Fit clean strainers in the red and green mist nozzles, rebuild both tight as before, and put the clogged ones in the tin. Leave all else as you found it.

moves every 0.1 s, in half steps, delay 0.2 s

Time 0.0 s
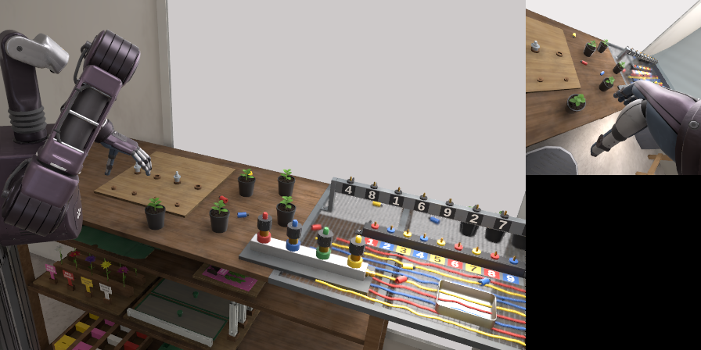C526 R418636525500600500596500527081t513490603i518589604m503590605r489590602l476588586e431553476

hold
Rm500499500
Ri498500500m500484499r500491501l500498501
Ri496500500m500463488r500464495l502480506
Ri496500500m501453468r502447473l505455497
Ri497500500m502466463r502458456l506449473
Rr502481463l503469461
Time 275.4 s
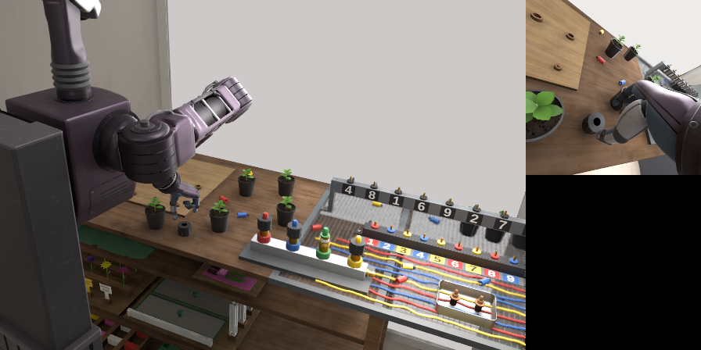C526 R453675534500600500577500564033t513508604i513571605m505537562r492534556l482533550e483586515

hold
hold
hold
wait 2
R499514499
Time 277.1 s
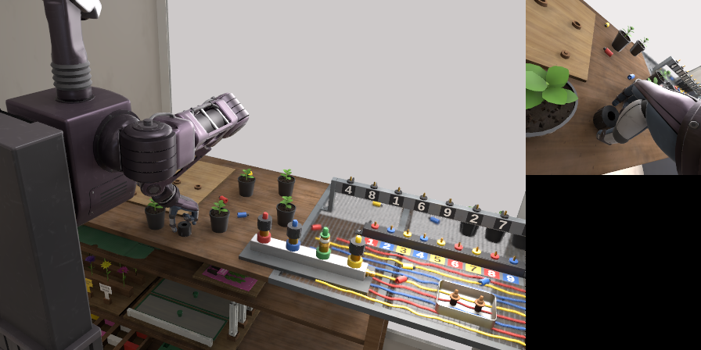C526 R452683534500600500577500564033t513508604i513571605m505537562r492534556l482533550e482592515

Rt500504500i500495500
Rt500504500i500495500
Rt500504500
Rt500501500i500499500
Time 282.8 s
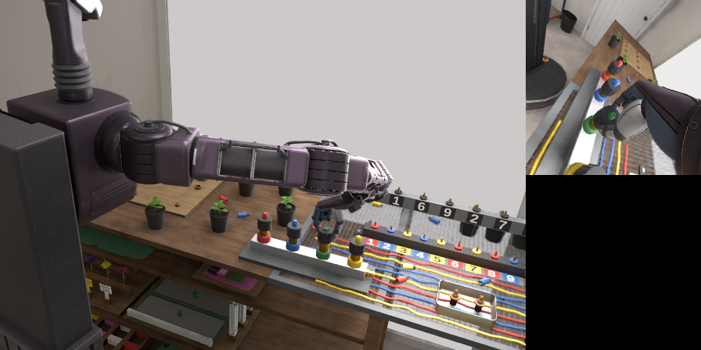C526 R547660499500600499418500558020t512517604i512560605m505538552r491536547l482535543e531589441

hold
R497498500500500500500
hold
hold
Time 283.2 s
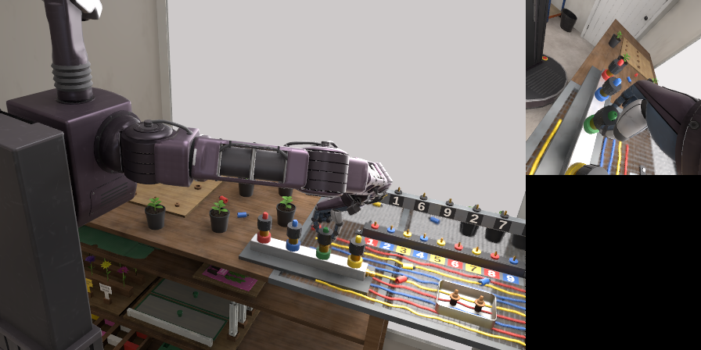C526 R547660499500600500418500558020t512517604i512560605m505538552r491536547l482535543e531589441

hold
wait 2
R497500500500516500500
R497500500501534499500
R497498500501564499500
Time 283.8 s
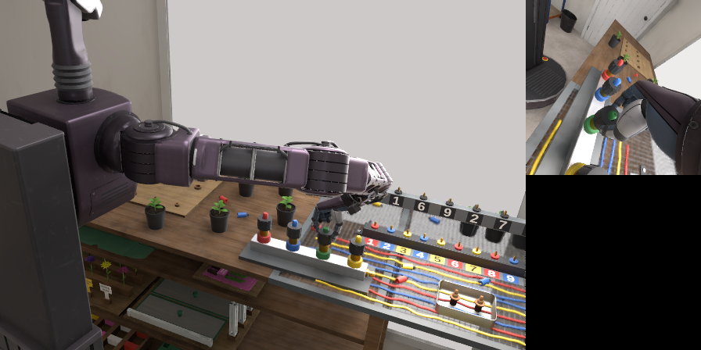C526 R547660499500600499421500561020t512517604i512560605m505538552r491536547l482535543e531589440

R497500500500588500500
R497500500500594500500
R499500499499592499500
R499500499500584500500
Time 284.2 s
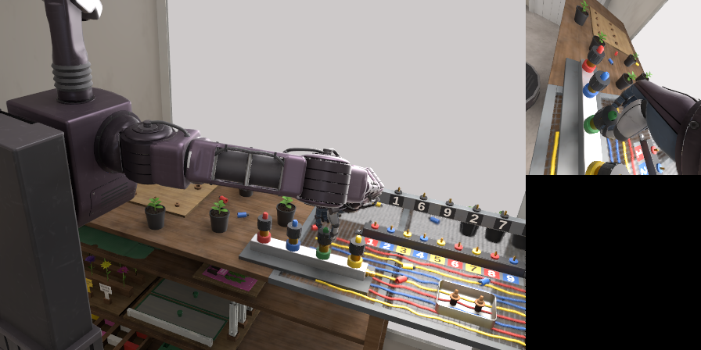C526 R547660499500600500463501593020t511517604i512560605m505538552r491536547l482535543e529588427

R497500500500574500500
R497500500500568500500
R497500500500568500500
R497500500500570500500
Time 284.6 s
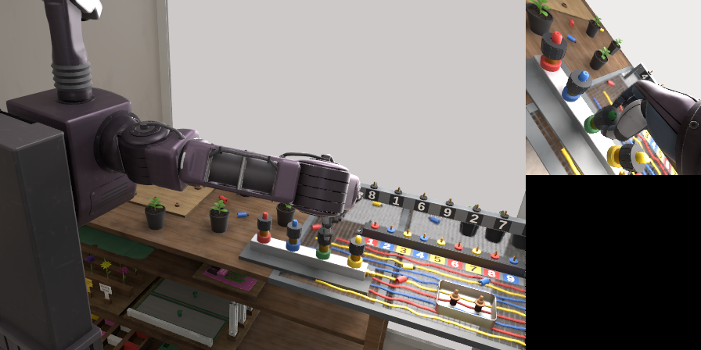C526 R547660499500600499517501599019t511517604i512561605m505538552r491536547l482535543e527587419

R497500500500572500500t504514497i502485496
R500500500499580499500
R500500500499592499500
R499500501499602499500
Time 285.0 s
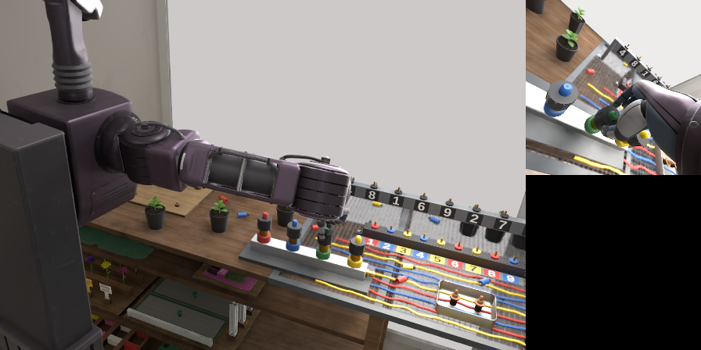C526 R547660499499600500563500578019t511517604i512561605m505538552r491536547l482535543e527587420

R499500501499606499500e513518566
R499500501499598499500
R497500500499582499500e509502571
R496500501497572500500
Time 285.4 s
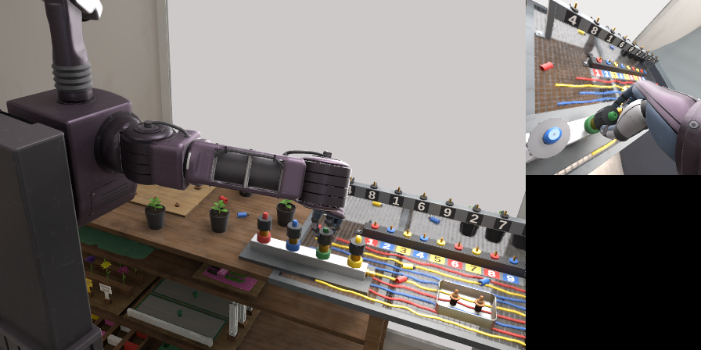C526 R547660499500600501598500519019t511517604i512561605m505538552r491536547l482535543e530590432

R496502501499572501500
R497500500497588500500t505513498i502485497
R499498499497602500500e480426626
R500498500497608500500e473450616
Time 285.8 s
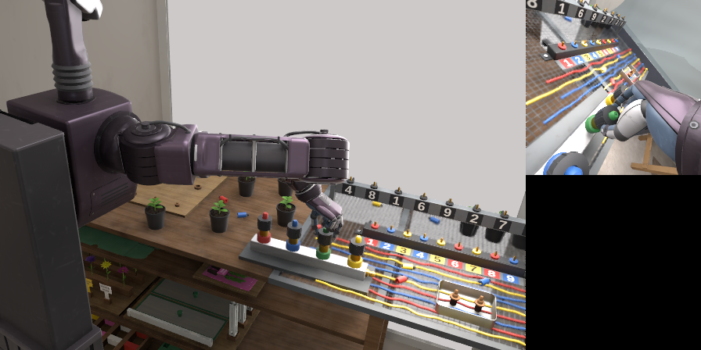C526 R547661499500600502594501465019t512518604i512561605m505538552r491536547l482535543e530581450

R499498501497592500500e475474582
R499498501497552500500
hold
R499498501499504501500
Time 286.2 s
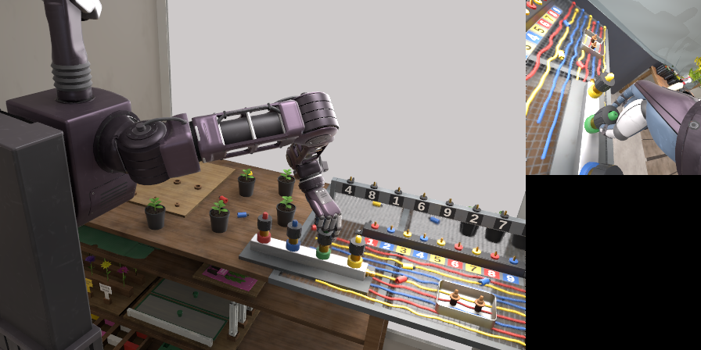C526 R547660499501600501558500419019t513518604i512561605m505538552r491536547l482535543e526574467

hold
hold
R496500501t502512497i502487497
R496500501500498500500t501505499i501495499
